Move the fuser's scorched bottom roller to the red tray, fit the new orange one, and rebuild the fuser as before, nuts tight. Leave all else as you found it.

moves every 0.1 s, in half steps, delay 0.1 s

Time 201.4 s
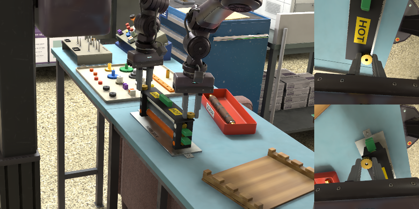C521 R535643601500600500400500506023e550538538 L499643654500600500405500468023e468542713

R496498498500608500500 L498498498500608500500
R496496498500608500500 L498498498500608498500
R496496498500608500500 L498498498500608498500e511478495
R494496497502608500500 L498498498500608498500
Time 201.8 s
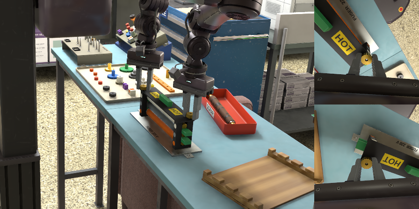C521 R535643601500600500428500570023e550541537 L499643654500600500407500537023e470539712

R494496499502608500500 L498498498500608498500
R494496499500608502500 L498498498500608498500e513478491
R494496499502606502500 L498498498500608498500
R494496499502606500500 L498498498500608500500
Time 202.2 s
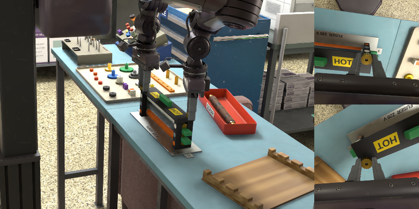C521 R535643601500600500512500599023e548547534 L499643654500600500474500597023e473532710

R494496499502608500500e500500502 L498498498500604500500e502494496
R494496499502608500500e503488506 L498496498500584500500
R496496502502602500500 L498496498500562500500
R496496502502584500500 L498496498500554500500
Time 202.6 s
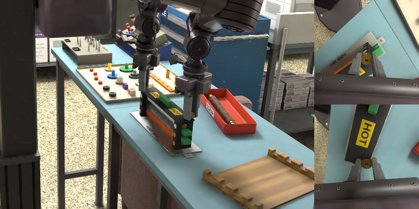C521 R535643601500600500575500567023e548547534 L499643655500600500537500593023e474531709

R496496502502564500500e502498504 L498496498498552500500e497504506
R496496502502554500500e503484506 L498496498498552500500e491514507
R496496502502552500500 L498496498500552500500
R496496502502552500500 L498496498500552500500
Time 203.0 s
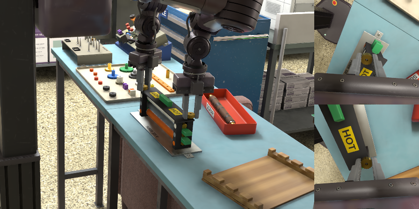C521 R535643601500600500599500514023e548547534 L499643655500600500574500567023e474531709

R496496502502552500500 L498496498500552500500
R496496502502552500500 L498496498500552500500e498506502
R496496502502552500500e502494504 L498496498500552500500
R498496502502552500500e505482507 L498496498498554500500e500502504
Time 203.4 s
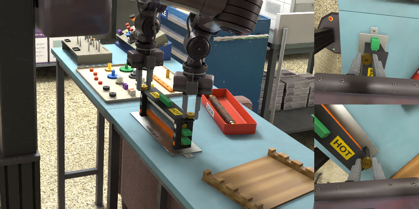C521 R535643601500600499597500474023e548548534 L499643655500600500594500533023e474531709

R498496502502552500500 L498496498498554500500
R498496502502552500500 L498496498500554500500
R498498500500494500500 L498498500500494500500
hold
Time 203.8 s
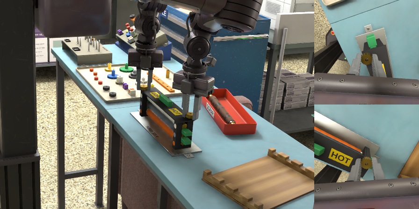C521 R535643601500600500583500444023e548548534 L499643654500600500600500500023e474531710

hold
hold
hold
R498498498500520500500
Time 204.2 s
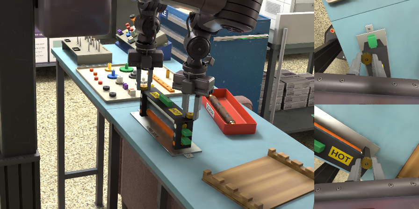C521 R535643601500600500588500453023e548547534 L499643654500600500599500511023e474531710

R498498498500542500500
R498498498500552500500e500502500
R498498500500552500500
R498498500500482500500 L498498500500500500500
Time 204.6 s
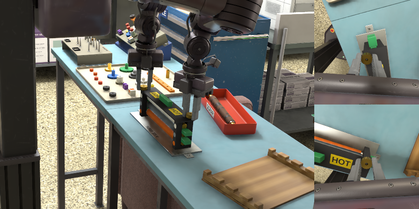C521 R535643601500600500569500427023e548548534 L499643654500600500599500511023e473531710

hold
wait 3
R498498500500498500522 L498498500500500500522
hold
hold
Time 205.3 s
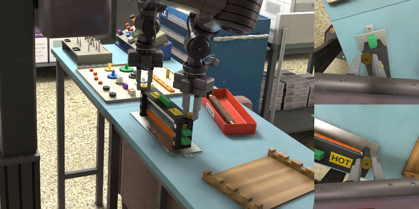C521 R535643601500600500579500439023e548548534 L499643654500600500599500511023e473531710

hold
hold
hold
hold
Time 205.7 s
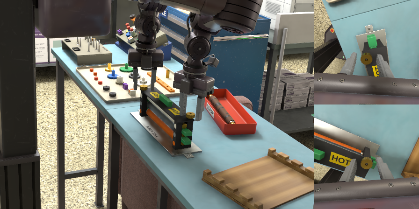C521 R535643601500600500580500440045e548548534 L499643654500600500599500511045e473531710

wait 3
R496486498e502488502 L498486500
R496470498e506466505 L498470500
R498448500e507446507 L496450498
R498432500e507430507 L496434498
